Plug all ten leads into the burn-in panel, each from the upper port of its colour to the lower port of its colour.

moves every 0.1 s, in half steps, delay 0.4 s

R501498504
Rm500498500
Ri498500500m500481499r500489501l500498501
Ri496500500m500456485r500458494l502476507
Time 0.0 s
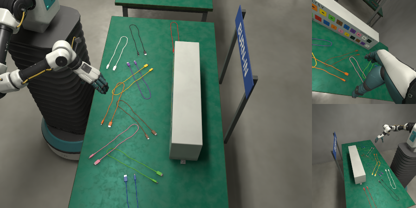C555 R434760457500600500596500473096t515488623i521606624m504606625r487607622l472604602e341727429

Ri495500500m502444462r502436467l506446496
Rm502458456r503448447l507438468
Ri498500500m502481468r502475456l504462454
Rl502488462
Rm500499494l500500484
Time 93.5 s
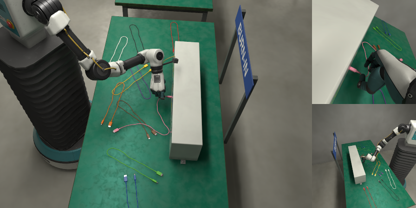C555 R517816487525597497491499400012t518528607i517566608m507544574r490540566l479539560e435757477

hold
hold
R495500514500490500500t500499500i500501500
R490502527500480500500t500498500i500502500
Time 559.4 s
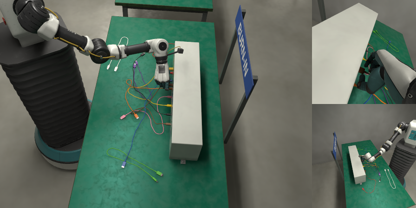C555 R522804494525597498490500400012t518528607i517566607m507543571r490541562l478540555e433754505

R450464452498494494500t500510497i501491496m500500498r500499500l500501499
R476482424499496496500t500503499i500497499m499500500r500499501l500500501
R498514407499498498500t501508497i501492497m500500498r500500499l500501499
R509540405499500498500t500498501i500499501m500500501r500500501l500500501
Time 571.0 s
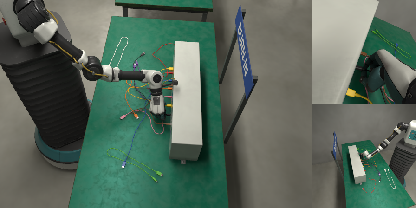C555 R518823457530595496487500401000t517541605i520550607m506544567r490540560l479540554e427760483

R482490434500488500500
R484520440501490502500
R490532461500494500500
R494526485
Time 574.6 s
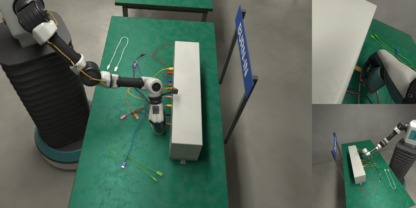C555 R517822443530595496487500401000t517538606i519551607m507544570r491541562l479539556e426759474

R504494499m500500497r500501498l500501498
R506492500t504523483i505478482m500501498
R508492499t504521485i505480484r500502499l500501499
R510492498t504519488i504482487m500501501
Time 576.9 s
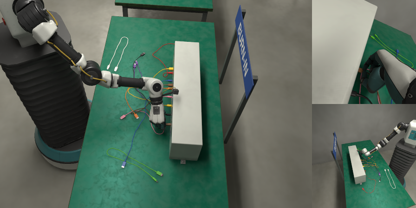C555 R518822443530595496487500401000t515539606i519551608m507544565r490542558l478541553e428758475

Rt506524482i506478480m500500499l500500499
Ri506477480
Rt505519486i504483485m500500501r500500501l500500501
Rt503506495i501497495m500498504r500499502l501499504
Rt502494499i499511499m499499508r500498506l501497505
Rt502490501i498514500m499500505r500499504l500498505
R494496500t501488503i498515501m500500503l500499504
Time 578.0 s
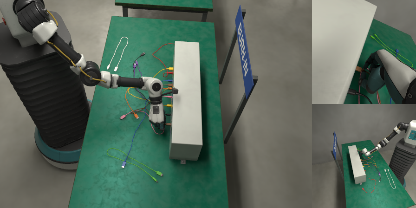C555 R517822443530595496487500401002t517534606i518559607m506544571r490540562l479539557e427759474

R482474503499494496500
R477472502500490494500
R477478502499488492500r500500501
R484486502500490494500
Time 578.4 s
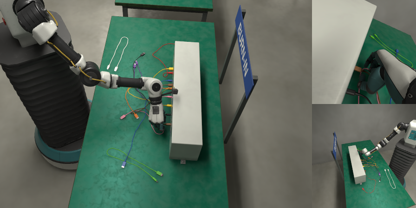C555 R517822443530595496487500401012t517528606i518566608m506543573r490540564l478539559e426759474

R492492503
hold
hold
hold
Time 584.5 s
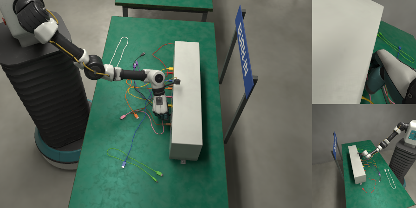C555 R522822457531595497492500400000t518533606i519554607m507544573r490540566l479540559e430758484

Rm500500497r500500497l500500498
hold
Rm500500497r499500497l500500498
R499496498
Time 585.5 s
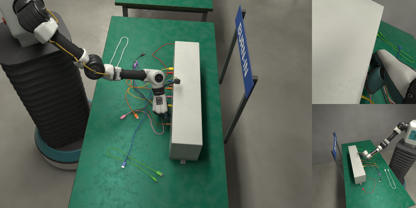C555 R522822458530595497492500400000t518535607i519554608m507544564r490540558l479540553e430758484

R511492500499502498500r500502499
R510492503
R511490500499498498500
hold
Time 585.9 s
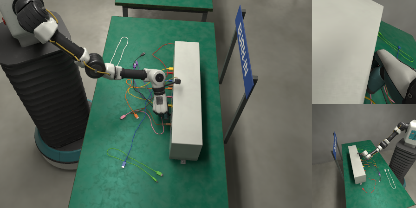C555 R522822458530595497491500400000t518535607i519554608m507544563r490541557l478541551e431758485

R510488503501498497500
R510488505501502497500
hold
hold
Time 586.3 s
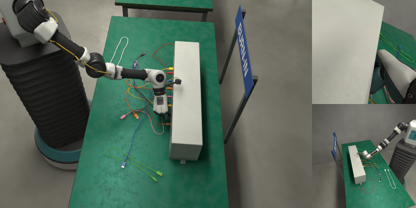C555 R522822457530595497492499400000t516537605i519555608m507545563r490543556l478541551e431757485

R512490504
hold
R511490502t506524483
R513490501500498500500
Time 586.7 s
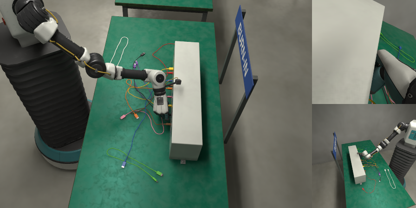C555 R523822457530595497492500400000t516537605i519555608m507545563r490543556l478541551e432757485

R514490503
hold
R514490503501500497500
hold
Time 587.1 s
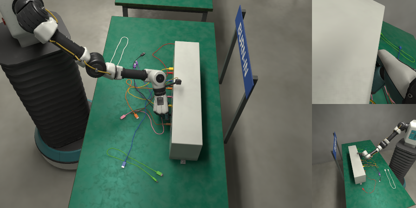C555 R523822457530595497492500400000t516537605i519555608m507545563r490543556l478541551e432757485

hold
R508490504
R501492502
R497494503
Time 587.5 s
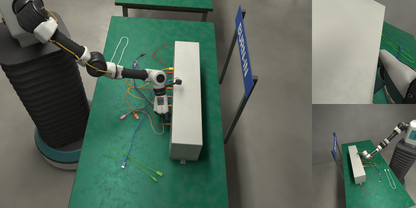C555 R523822457530595497492500400000t515537605i519555608m507545563r490543556l478541551e433756486

R494494502
hold
hold
hold
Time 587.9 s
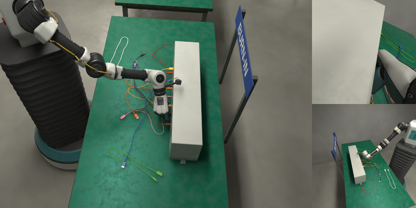C555 R523822457530595498492500400000t516537605i519554608m507545563r490543556l478541551e432757485

hold
hold
R494492502
hold
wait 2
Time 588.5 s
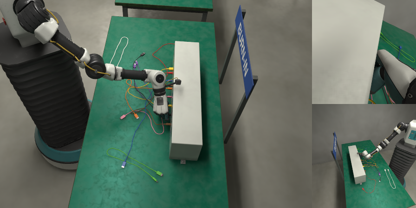C555 R523822457530595498492500400000t516537605i519554608m507545563r490543556l478541551e431758485

Rt503513493i503485491
Rt499500500i500499500
Rt500498500i500502500
Rt500496500i499504499
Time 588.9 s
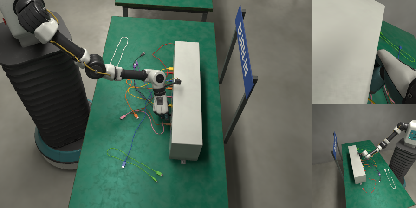C555 R522822457530595498492500400000t517537605i519554608m507545563r490543556l478541551e431758484

Rt500490499i499511498m500499503r500499502l500499501
Rt501490500i499511498m500499507r500497503l501497503
Rt501496501i499507500m500498507r500499505l500498505
Rm500499507r500499503l500499503
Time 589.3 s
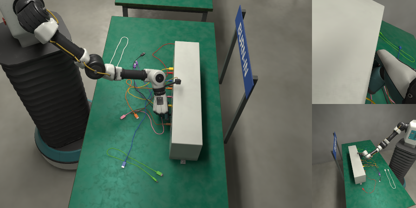C555 R522822457530595498492500400001t516535606i518556609m507545563r490543556l478541551e430758484

R492488501i500499501m499500505r500501505l500500502
R482474503499500498500t500501500i500499500r500499505l500501503
R467470502499498496500m500501502r500499505
R452476503499494492500
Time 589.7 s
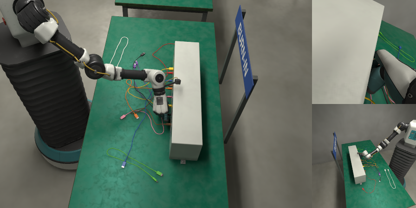C555 R522822457530595498492500400014t517526606i517567607m507543569r490541560l478539555e430758484

R456484501499494492500m500500501l501500501
R475490501
hold
Rl500499501
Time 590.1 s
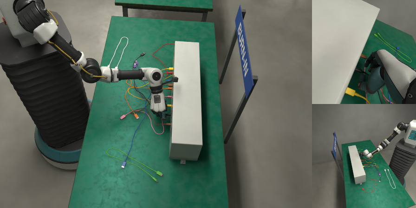C555 R518818458532595498493500400013t517528607i517567608m506543574r490540565l478540558e425761481

hold
hold
hold
R498498501
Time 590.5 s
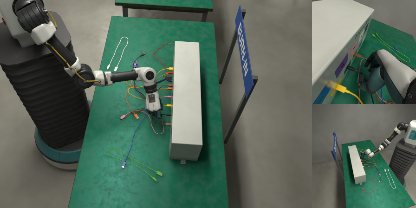C555 R514817458535594498495500400012t517528606i517566608m506543574r490540566l479540558e418765476

hold
hold
hold
R487478516500500496500i500499500
R473458531500500494500t500501500
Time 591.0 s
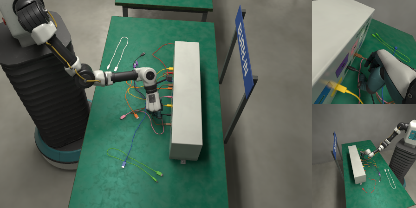C555 R514817458535594498495500400012t517528606i517566608m506543574r490540566l478539559e418765476

R457446550498500490500
R445444565500500487500
R435454577499500485500
R430470581499500485500
R431496583499500485500
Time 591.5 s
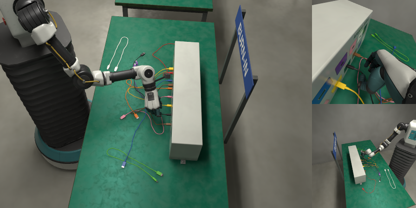C555 R512814461537593498495500400012t517528606i517566608m506543574r490540566l478539559e415767475

R434516580499500485500
R449526564500500487500
R465526545501498491500
R482516521500498496500
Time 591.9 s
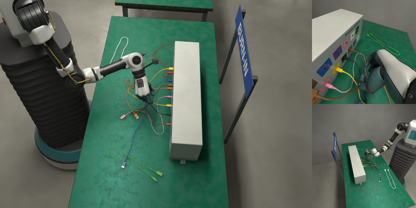C555 R500805475546589498495500400011t517528607i517566608m506543574r490540566l478539559e403773480

R493506509
hold
hold
hold
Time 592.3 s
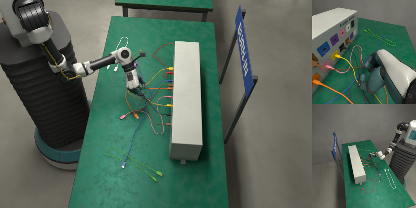C555 R490809488553585498495500400011t517528607i517566608m506543574r490540566l478539559e390776490

hold
hold
R501498502
hold
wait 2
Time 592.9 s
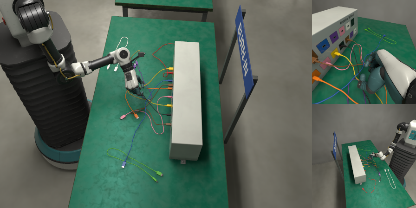C555 R489810489554584498496500400011t517529607i517566608m506543574r490540566l478539559e389776491

B500501500
B505508500
B512521499
B519535499
B523542499
B523542499
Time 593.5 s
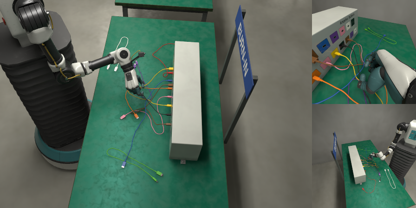C555 R489810489554584498496500400011t517529607i517566608m506543574r490540566l478539559e389776491

B518533499
B510519500
hold
hold
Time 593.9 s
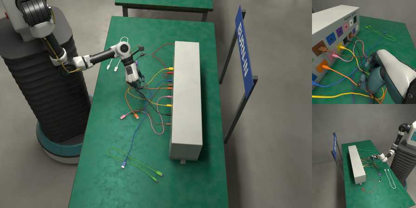C555 R489810503554584498496500400011t517529607i517566608m506543574r490540566l478539559e389776506

hold
hold
hold
hold
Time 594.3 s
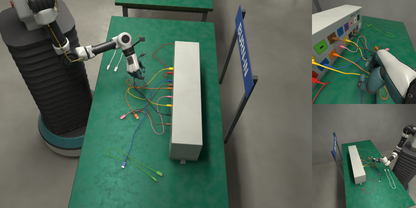C555 R489810516554584497495500400011t517529607i517566608m506543574r490540566l478539559e389776516

hold
hold
hold
hold
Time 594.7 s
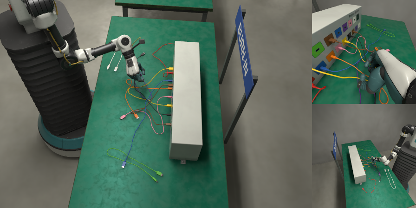C555 R489810513554584498495500400011t517529607i517566608m506543574r490540566l478539559e389776516

hold
R510504498499500492500
R521514494499500485500
R527518492498500484500
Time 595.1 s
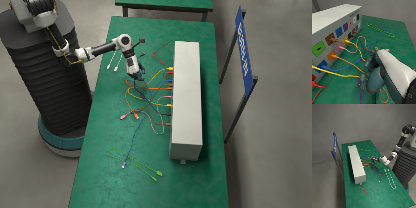C555 R489810514554584498495500400011t517529607i517566608m506543574r490540566l478539559e389776516

R525514493499502485500
R515506494
R506500498500500496500
R499496503
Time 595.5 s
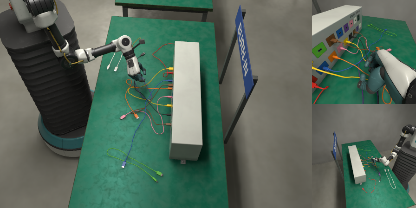C555 R491811513558582497495500400011t517529607i517566608m506543574r490540566l478539559e389776515

hold
hold
hold
R520502490
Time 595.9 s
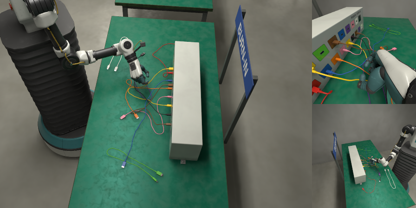C555 R495814511563578497495500400011t517529607i517566608m506543574r490540566l478539559e391776514

R542508480
R558510478
R559510482
R556506490
